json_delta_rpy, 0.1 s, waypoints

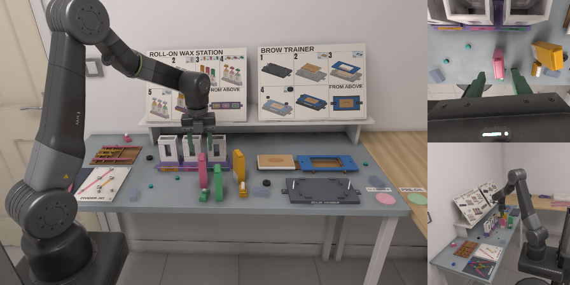R 435 -331 1007, 0 0 -100, 9 -100 0, 54. Base. Camera -442 -462 1504, 87 8 -48, 7 -100 -5

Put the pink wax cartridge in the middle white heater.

{"arm": {"position": {"x": 0.0, "y": -0.3, "z": -4.7}, "rotation": {"roll": -0.1, "pitch": 0.1, "yaw": 0.2}, "grip": 0.34}, "base": {"forward": 0.3, "left": 0.6, "turn_left": 0.0}}
